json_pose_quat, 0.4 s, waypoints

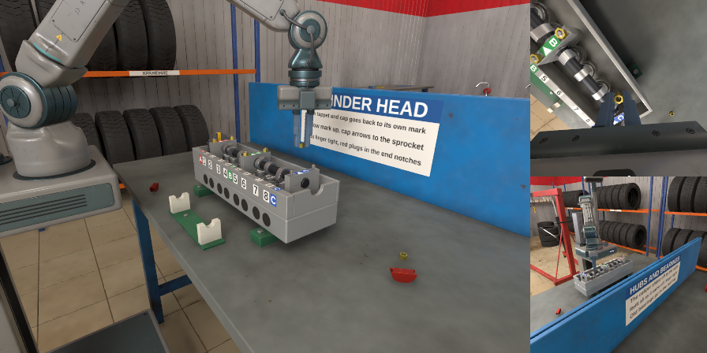R 527 -345 998, 0 2 -100, 85 -52 -1, 12. Base. Camera 78 -841 1156, 54 77 -34, 82 -57 -1
{"arm": {"position": [0.527, -0.345, 0.998], "rotation": [0.006, -0.872, -0.489, -0.005], "gripper": 0.012}, "base": [0.000, 0.000, 0.000]}

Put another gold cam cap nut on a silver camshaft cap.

{"arm": {"position": [0.510, -0.401, 0.996], "rotation": [0.005, -0.845, -0.535, -0.002], "gripper": 0.000}}
